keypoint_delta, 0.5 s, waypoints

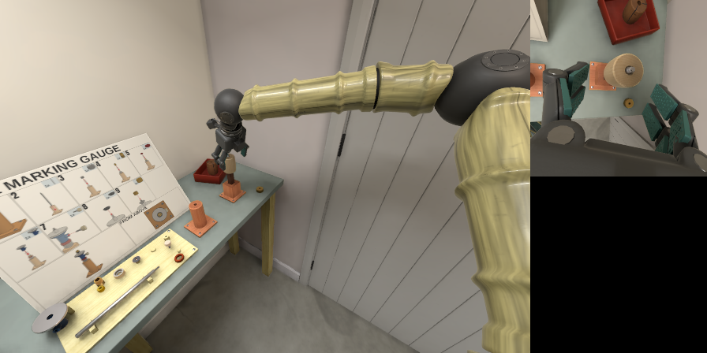R -125 329 613, -16 88 45, 71 -22 67, 84. Base. Camera 535, 0 56 83, 100 0 0

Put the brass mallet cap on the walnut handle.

R565493565566523432466515488 B500500500
